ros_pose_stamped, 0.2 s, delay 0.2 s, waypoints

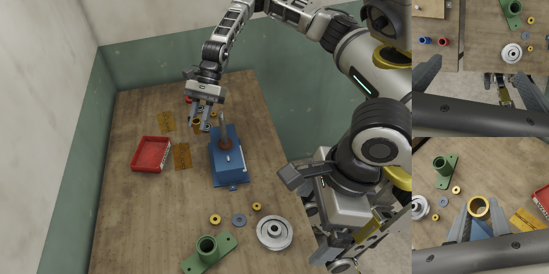R 508 -140 1017, 45 51 -73, 75 -67 0, 26. L 387 310 1168, 27 -7 -96, -26 -97 0, 110. Base. Camera 543 540 1648, -5 -70 -71, -97 21 -14
right_pose: {position: {x: 0.5085, y: -0.1398, z: 1.0166}, orientation: {x: -0.849, y: -0.380, z: -0.335, w: 0.152}}
right_gripper: {position: 0.0264}
left_pose: {position: {x: 0.3874, y: 0.3097, z: 1.1678}, orientation: {x: 0.982, y: -0.128, z: 0.138, w: 0.017}}
left_gripper: {position: 0.1100}
base: {forward: 0.0000, left: 0.0000, turn_left: 0.000}

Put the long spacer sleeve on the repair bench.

right_pose: {position: {x: 0.5601, y: -0.1232, z: 0.9379}, orientation: {x: -0.802, y: -0.469, z: -0.320, w: 0.187}}
right_gripper: {position: 0.0000}
left_pose: {position: {x: 0.3872, y: 0.3097, z: 1.1676}, orientation: {x: 0.982, y: -0.128, z: 0.138, w: 0.017}}
base: {forward: 0.0004, left: 0.0001, turn_left: 0.000}
